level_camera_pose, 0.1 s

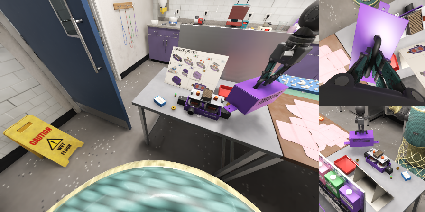R 496 272 426, 0 100 -1, -40 0 91, 13. Base. Camera 1363, 0 73 69, 100 0 0
R624568357500600499460500591013 B500500500

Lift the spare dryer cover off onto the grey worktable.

R633577353500600499445500583000
